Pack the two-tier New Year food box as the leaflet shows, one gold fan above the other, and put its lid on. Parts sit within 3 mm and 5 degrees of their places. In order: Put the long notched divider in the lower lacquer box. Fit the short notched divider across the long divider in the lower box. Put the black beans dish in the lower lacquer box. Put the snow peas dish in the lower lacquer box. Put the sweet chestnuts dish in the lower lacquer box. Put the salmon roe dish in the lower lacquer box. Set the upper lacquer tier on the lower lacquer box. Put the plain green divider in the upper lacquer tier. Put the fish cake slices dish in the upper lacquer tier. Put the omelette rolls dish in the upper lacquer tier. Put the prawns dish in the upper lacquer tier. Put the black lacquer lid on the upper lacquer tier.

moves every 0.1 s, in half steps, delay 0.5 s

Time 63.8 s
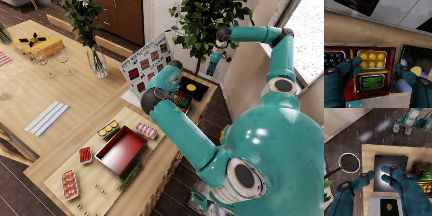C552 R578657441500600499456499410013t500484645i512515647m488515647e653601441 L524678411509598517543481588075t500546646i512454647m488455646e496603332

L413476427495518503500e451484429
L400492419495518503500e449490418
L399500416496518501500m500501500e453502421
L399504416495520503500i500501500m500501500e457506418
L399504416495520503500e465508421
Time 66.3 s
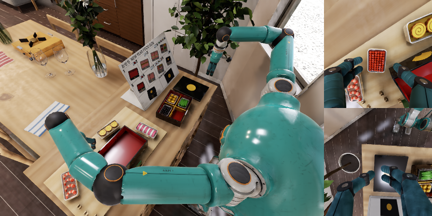C552 R578657441500600499456499410013t500484645i512515647m488515647e653601441 L415677319500600500593500536069t500544646i512457647m488457647e472609271

hold
hold
L502504500t500498500i500502500m500502500
L502508500t500494500i500504500m500504500
L502508498t500499500i500501500m500501500
L504510499500500502500t500496500i500504500m500504500
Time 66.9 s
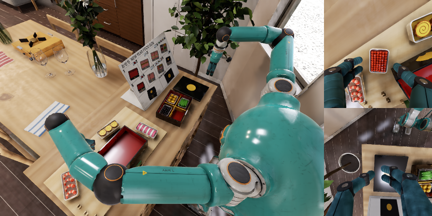C552 R578657441500600499456499410013t500484645i512515647m488515647e653601441 L415677320499600500593501536069t500544646i512457647m488457647e472609271

L502522498t500499500i500503500m500502500
L500532500t500496500m500503500
L500524500t500500499i500501500m500501500
Lt500501500
L500500500t500501500
Lt500496500i500504500m500504500
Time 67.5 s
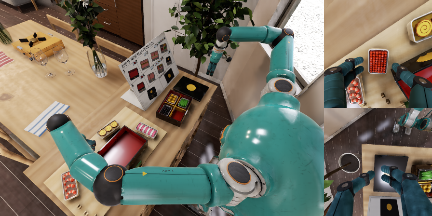C552 R578657441500600499456499410013t500484645i512515647m488515647e653601441 L416679320498600500593502536062t500540646i512461647m488461647e472610270

Lt500493500i500507500m500507500
Lt500496500i500503500m500503500
Lt500498500i500503500m500503500
Lt500501500i500505500m500505500
hold
